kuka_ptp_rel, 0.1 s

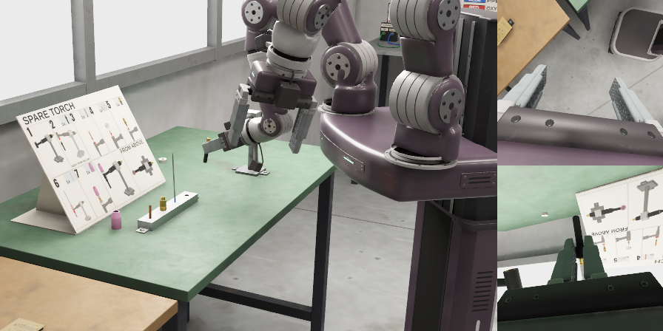R joints 48 28 63 106 -1 -82 0, 324 -473 916, 62 -66 -43, 73 69 0, 15. L joints 22 10 -10 129 22 48 54, 370 248 1137, 17 -23 -96, -98 -3 -17, 94. Torso joints 758. Base. Camera 662 1321 1445, -23 -93 -30, -97 23 3

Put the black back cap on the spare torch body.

R: PTP_REL {A1 1.48, A2 -0.26, A3 -0.21, A4 0.19, A5 0.28, A6 0.33, A7 -0.03}
R: GRIP(9.7)
